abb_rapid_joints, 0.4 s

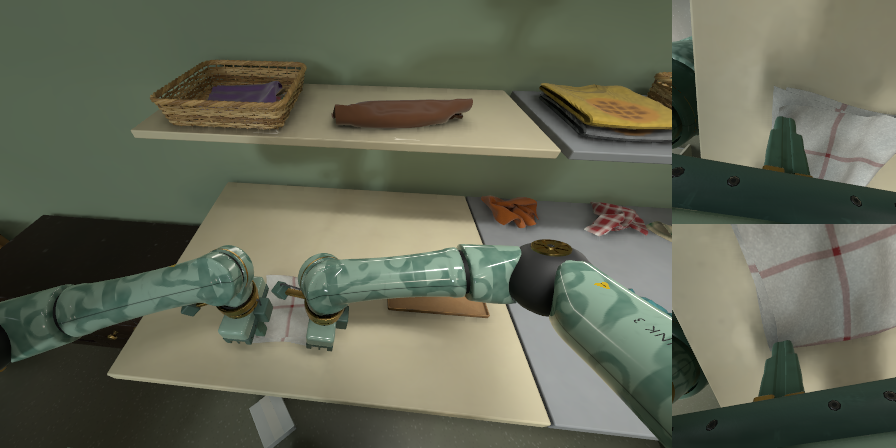R joints 73 4 -102 93 92 -88 29, 351 60 845, 0 7 -100, 100 0 0, 0. L joints 45 49 -69 122 87 -104 9, 344 189 855, 1 -7 -100, 100 0 1, 0. Torso joints 368. Base. Head 6 46. Camera 136 8 1406, 69 7 -72, 10 -99 0
T_ROB_R: MoveAbsJ [73.1,4.2,-102.2,93.1,92.0,-88.2,29.5], vmax, fine, tool0;
T_ROB_R: g_MoveTo 0.0;
T_ROB_L: MoveAbsJ [44.9,48.9,-68.7,121.7,87.2,-103.9,8.8], vmax, fine, tool0;
T_ROB_L: g_MoveTo 0.0;
Set_torso [368.0];
Set_base [0.0,0.0,0.0];
Set_head [5.8,45.8];

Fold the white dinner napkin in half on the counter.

T_ROB_R: MoveAbsJ [71.7,3.6,-102.6,91.0,90.5,-87.1,28.2], vmax, fine, tool0;
T_ROB_R: g_MoveTo 0.4;
T_ROB_L: MoveAbsJ [43.7,48.5,-68.8,120.4,85.2,-102.5,7.5], vmax, fine, tool0;
